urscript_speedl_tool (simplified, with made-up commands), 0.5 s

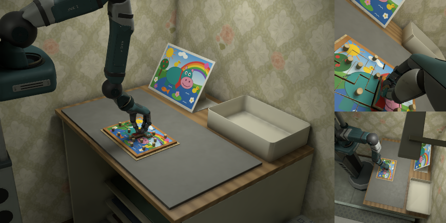R -96 795 1397, 0 100 1, 91 0 42, 3, tips 15 37 125, 21 58 126, 5 53 125. Camera 850, 1 45 89, 100 -2 0

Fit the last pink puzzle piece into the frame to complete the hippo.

speedl(in_tool([-0.001, -0.001, 0.008, -0.13, -0.02, -0.02]), a=5)
rq_move(255)
set_thumb([0.000, 0.000, 0.000])
set_index([0.000, 0.000, 0.000])
set_middle([0.000, 0.000, 0.000])
